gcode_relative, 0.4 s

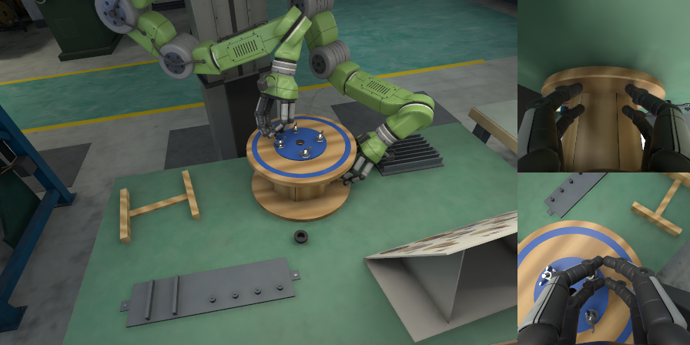R 303 -64 204, 21 -38 -90, -88 -48 0, 0, tips 19 -7 146, 18 6 146, -18 7 146, -18 -6 146. L 386 116 44, -27 -64 -72, 92 -39 0, 60, tips 19 38 146, 18 -38 146, -18 -38 147, -18 38 147. Base. Camera 887 -326 660, -68 25 -68, 42 90 -9

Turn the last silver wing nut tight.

T1 G91 G1 X25.6 Y22.5 Z-2.5
T1 M100 (middle) 0.0 1.3 -0.2
T1 M100 (ring) 0.0 -1.1 -0.3
T2 G91 G1 X0.0 Y0.0 Z0.0 A0.0 B0.0 C0.0 S60.1
